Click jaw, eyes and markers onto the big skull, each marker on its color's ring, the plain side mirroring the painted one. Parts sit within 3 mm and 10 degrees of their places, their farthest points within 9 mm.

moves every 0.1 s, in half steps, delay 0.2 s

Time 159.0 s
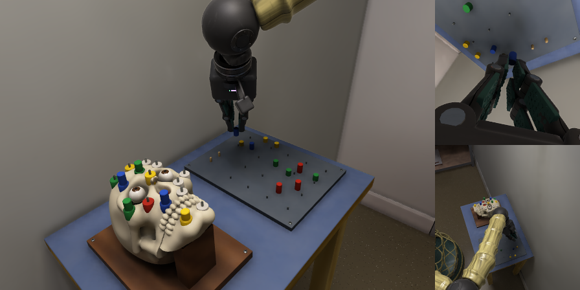C533 R510574392504590543400500510010e616474387

R467464405498496499500e457468468
R467466405e455468468
R466468407500498500500e453468467
R466468407499498502500e452470464
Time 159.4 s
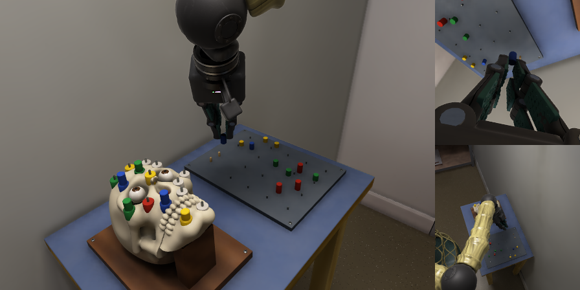C533 R503565371503590543400500507010e607466380

R467468405497496501500e454470461
R468470403e450472459
R469472406498498499500e448476458
R470478417500496500500e453480462
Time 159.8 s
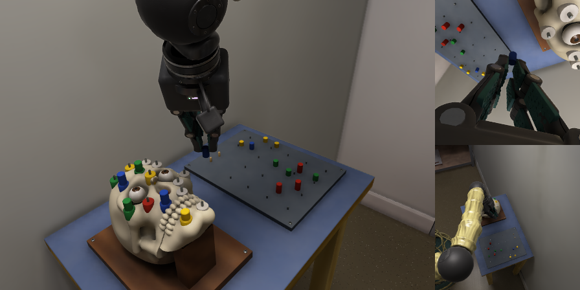C533 R496558350502590543400500505010e596459371

R475484431e461486468
R484492452
R490498472
R495502487
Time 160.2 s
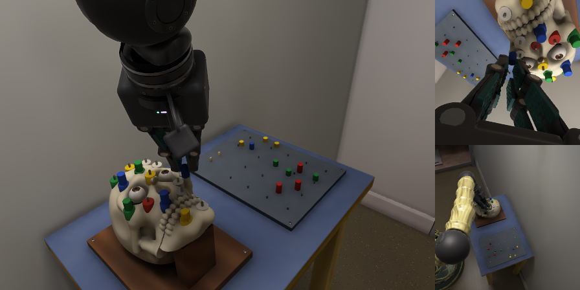C533 R490554333501590543400500503010e586454363

hold
R500500500500498500500
hold
hold
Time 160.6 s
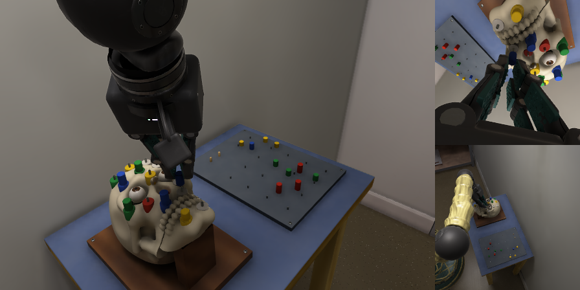C533 R489554331501590543400500503010e583453360

R500504500
R499508502
R499512502
R500512500
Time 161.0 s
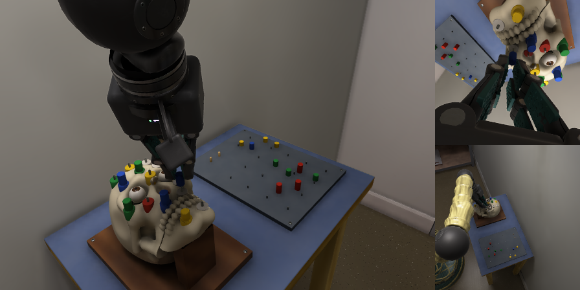C533 R489555331501590543400500502010e583453360

R500514500e495508507
R502516501e494510508
R501518503
R499518502
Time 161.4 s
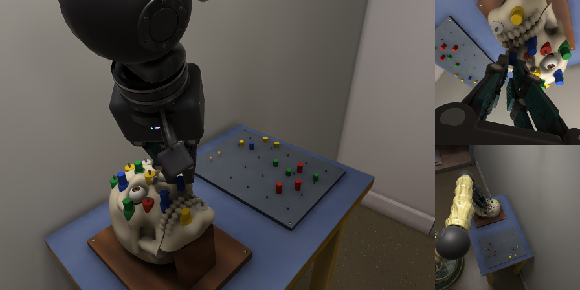C533 R489557331501590543400500502010e582454361

R499518502
hold
hold
R500506500
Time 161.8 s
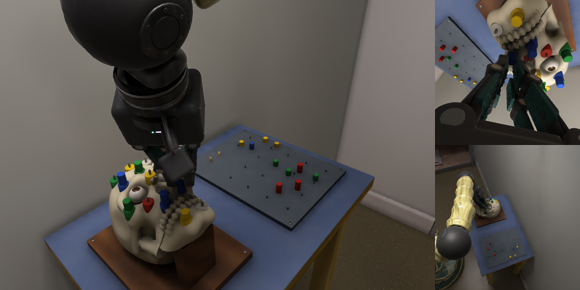C533 R489558331501590543400500502010e582455361

R500502500
hold
R500500500500500500510
R500500500500500500507
hold
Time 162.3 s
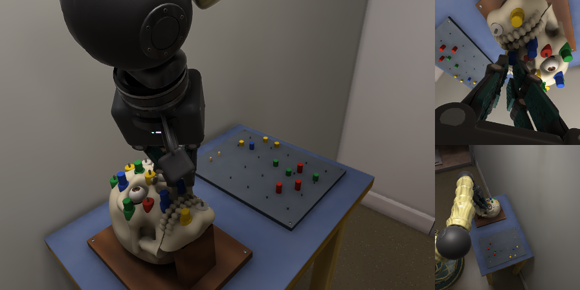C533 R489558331501590543400500502010e582455361

R500500500
R500498500
R500488500
R503476503500498500500
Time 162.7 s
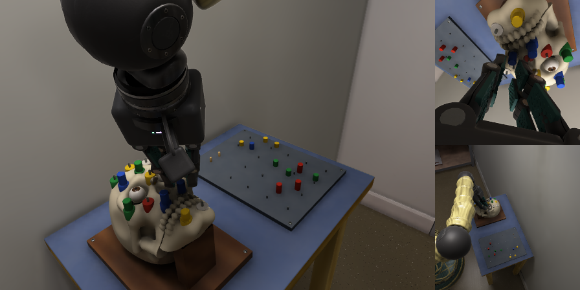C533 R489558331501590543400500502017e582455361

R509460515500494500500e533496510
R516452529500490500506e552498520
R530462552500488500500e569504532
R542482570500486500500e582512542
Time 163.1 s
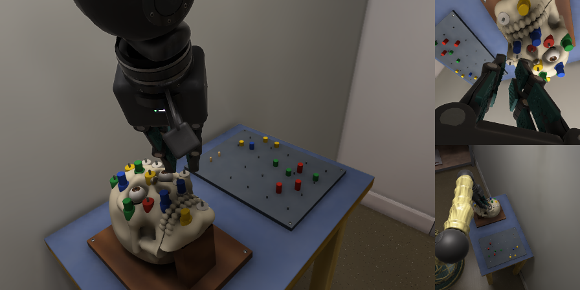C533 R490551333500590543400500499017e586454362

R549504584500486500500e588524549
R553520590500486500500e587534551
R553532590501486498500e585540550
R552540586501484498500e582544548
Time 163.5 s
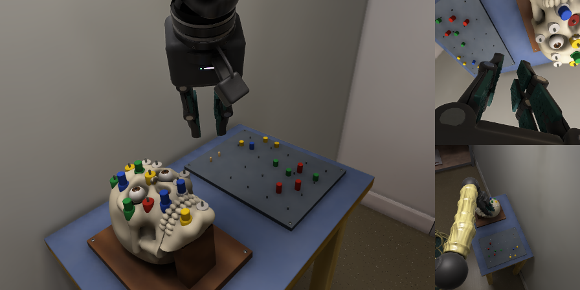C533 R499549349495591542401499489023e603456370

R551546585500484500500e581548546
R551548585500486500500e578550540
R550550582502486501500e576552535
R548552580502486501500e576554531
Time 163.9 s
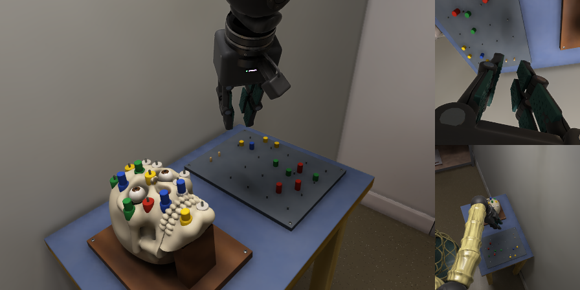C533 R511558369490591541403500477023e622466381

R548554580500486500500e573556527
R548558580501486498500e572558525
R547558579503486499500e569558521
R545560574502486501500e566558518
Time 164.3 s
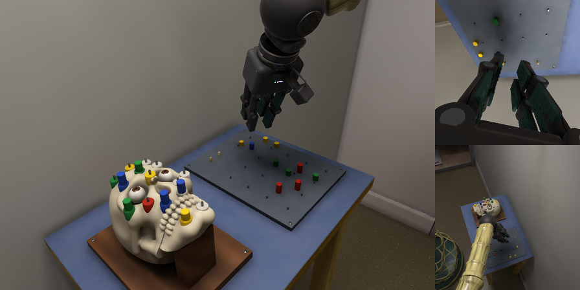C533 R522570387485591540406500466023e639479389

R539556567500486500500e557552514
R533550555500486500500e548544510
R521534537500490500500e533530505
R514522519500494500500
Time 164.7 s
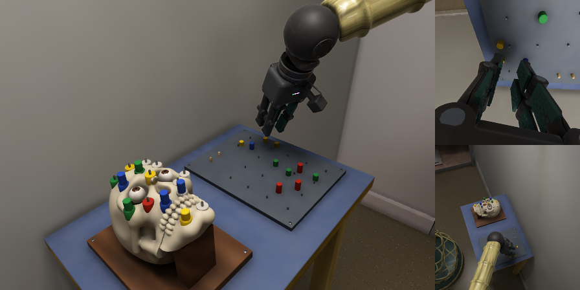C533 R531583403481591538410500456023e653491393

R504510506
R500502500
hold
hold
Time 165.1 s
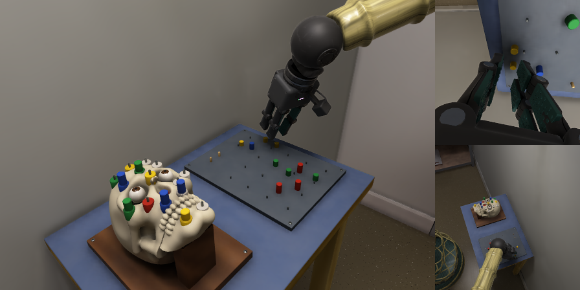C533 R533587407479591537412499452023e658496394

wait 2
R498514499
R496526498
R498528499
R498520499
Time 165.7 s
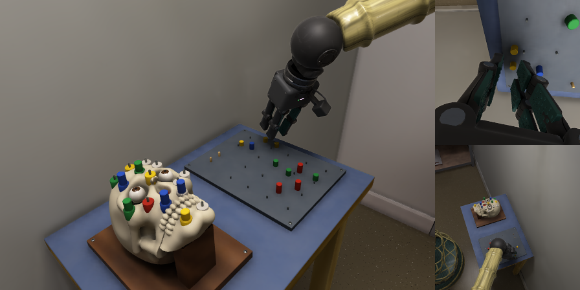C533 R533588407480591537412500453023e658496394

R501510498
R500504500
hold
R498500499500500500477
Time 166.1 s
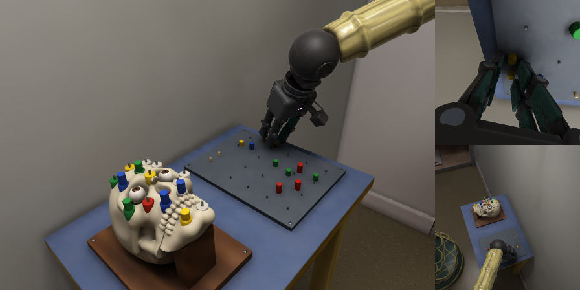C533 R533593407480591537412500453023e656497395

hold
hold
hold
R500500500
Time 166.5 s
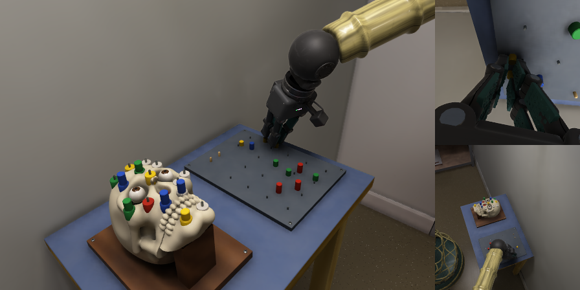C533 R533593407480591537412499453010e656497395

R500492500
R498480495502498501500e506496496
R490466478502496501500e498490495
R482456462501494498500e490476493
R471450442501492498500e475466492
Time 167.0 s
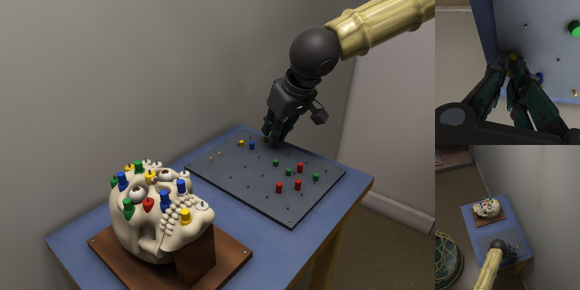C533 R533591407479590537412499452010e657497395

R463450425500492500500
R458456415498492499500
R457456412498490499500e452458490
R458460410500490500500e450462489
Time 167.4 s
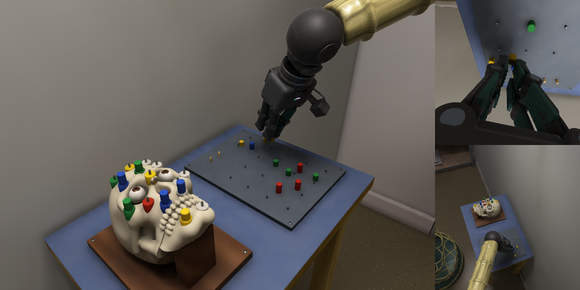C533 R527581394477590537415500447010e652490393

R457462412499490502500e445460485
R455462411497492501500e442460484
R456464409498490499500e438460482
R456466409500490500500e434460480
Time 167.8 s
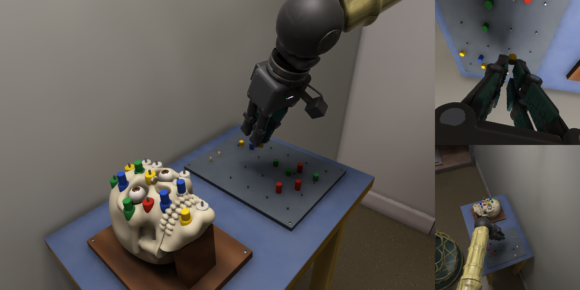C533 R518572375475590535419500442010e640480390

R456466409500492500500e433460478
R456468409500492500500e433462473
R456470409497490501500e434464472
R457472407497490501500e433466469
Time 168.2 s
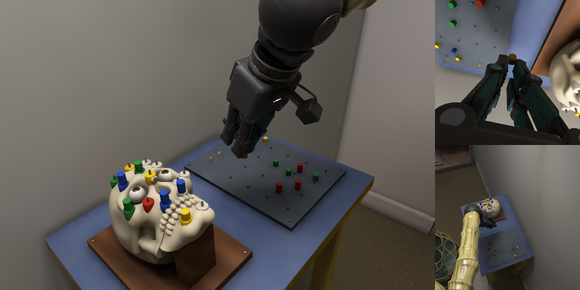C533 R509564355473590533423501436010e625471385

R456472409500490500500e431468468
R460478420500490500500e439474469
R468484434497492501500e450480474
R479492454497494501500e465490485
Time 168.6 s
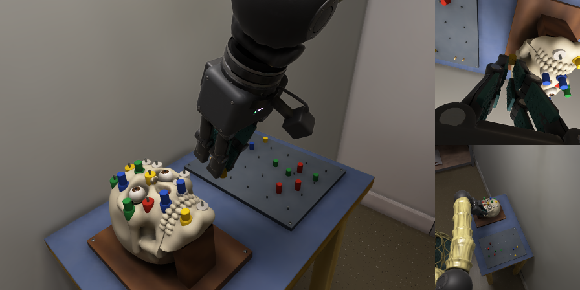C533 R499558335471590531428501431010e610463378

R488500473500496500500e477496492
R494502489
hold
hold
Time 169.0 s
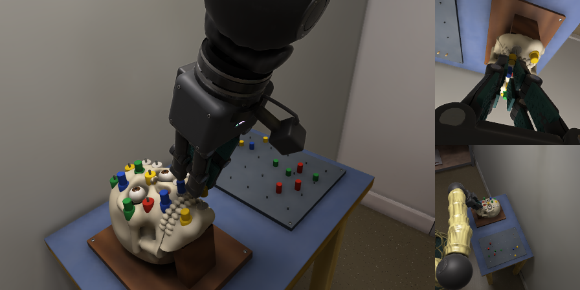C533 R494556324469591530431500428010e601460373

hold
R498504499
R499508497
R499510497
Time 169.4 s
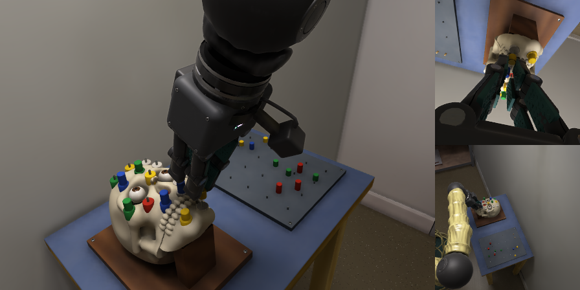C533 R494556323469590530431500428010e601460373

R500512500
R500514500
R498516499
R497518501
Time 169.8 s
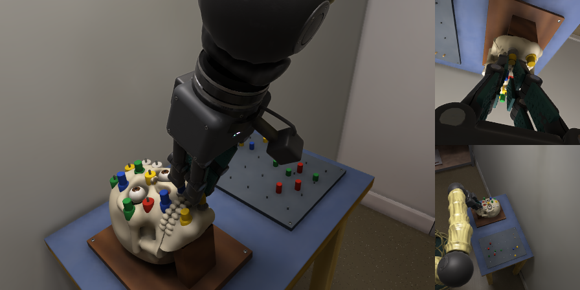C533 R494558323469590530431500428010e600460373

R497518501
R497516501
hold
hold
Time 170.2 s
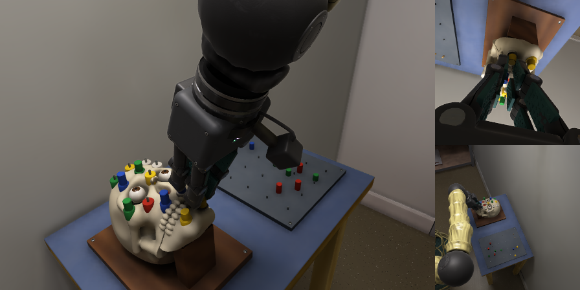C533 R494559323470591530431500428010e599460373

R500506500
R500502500
hold
R500500500500500500510
R500500500500500500506
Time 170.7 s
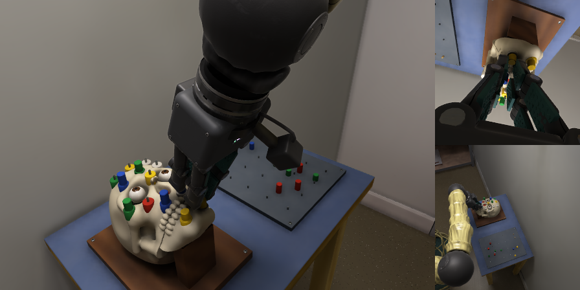C533 R494559323469591529431500428010e599460373

hold
hold
hold
R500490500e505504504
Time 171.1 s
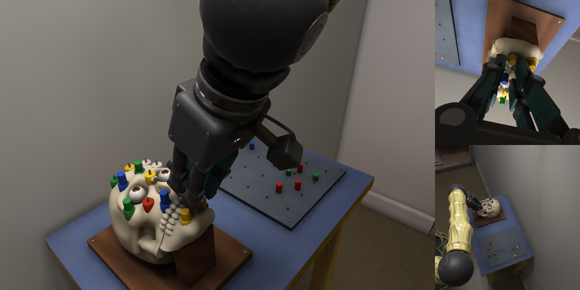C533 R494559323469591529431500428016e599460373

R502478501
R509468510
R517466521
R530480537e555510519
